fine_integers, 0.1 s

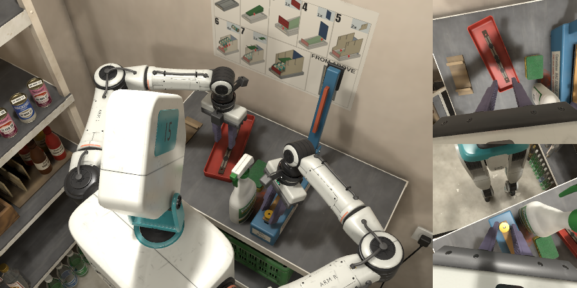R 388 -53 105, -23 10 -97, 38 92 1, 36. L 485 202 130, 0 0 -100, 16 -99 0, 40. Camera -146 -395 1253, 43 43 -79, 67 -74 -4
38779,-5299,10464,-5631,-28342,-800,3567,48515,20240,12966,31295,2481,-64,3991

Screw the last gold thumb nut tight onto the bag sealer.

38762,-5384,10480,-7593,-27922,-1053,1867,48487,20192,12995,31292,2480,-72,3991
